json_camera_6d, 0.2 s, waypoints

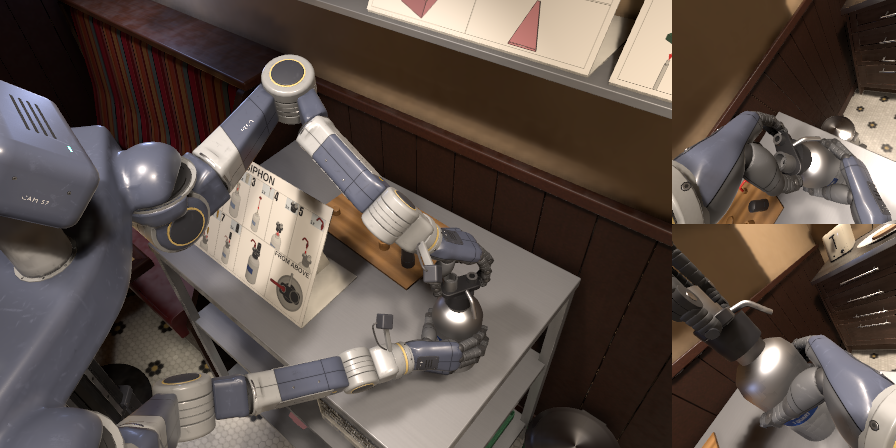R 242 197 1075, 52 -41 75, 85 29 -44, 90, tips 16 -10 123, 22 95 125, 5 95 126, -11 95 122, -27 90 109. L 221 108 983, 12 69 72, -96 28 -10, 68, tips 16 -7 124, 24 -90 126, 6 -90 125, -10 -42 56, -22 -41 51. Base. Camera 1902, -11 -69 -71
{"right": {"position": [0.242, 0.197, 1.075], "rotation": [0.038, -0.864, -0.503, 0.852, 0.290, -0.435], "gripper": 0.090, "thumb": [0.016, -0.010, 0.123], "index": [0.022, 0.095, 0.125], "middle": [0.005, 0.095, 0.126], "ring": [-0.011, 0.095, 0.122], "little": [-0.027, 0.090, 0.109]}, "left": {"position": [0.221, 0.108, 0.983], "rotation": [0.267, 0.673, -0.690, -0.956, 0.276, -0.100], "gripper": 0.068, "thumb": [0.016, -0.007, 0.124], "index": [0.024, -0.090, 0.126], "middle": [0.006, -0.090, 0.125], "ring": [-0.010, -0.042, 0.056], "little": [-0.022, -0.041, 0.051]}, "base": [0.000, 0.000, 0.000]}

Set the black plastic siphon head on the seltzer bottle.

{"right": {"position": [0.241, 0.202, 1.082], "rotation": [0.051, -0.863, -0.503, 0.856, 0.297, -0.423], "gripper": 0.075, "thumb": [0.011, 0.034, 0.125], "index": [0.021, 0.072, 0.125], "middle": [0.005, 0.074, 0.124], "ring": [-0.012, 0.087, 0.123], "little": [-0.027, 0.087, 0.110]}, "left": {"position": [0.222, 0.108, 0.983], "rotation": [0.273, 0.669, -0.691, -0.954, 0.283, -0.103], "gripper": 0.053, "thumb": [0.016, -0.030, 0.122], "index": [0.023, -0.077, 0.126], "middle": [0.006, -0.078, 0.124], "ring": [-0.011, -0.043, 0.056], "little": [-0.021, -0.041, 0.051]}, "base": [0.000, 0.000, 0.000]}
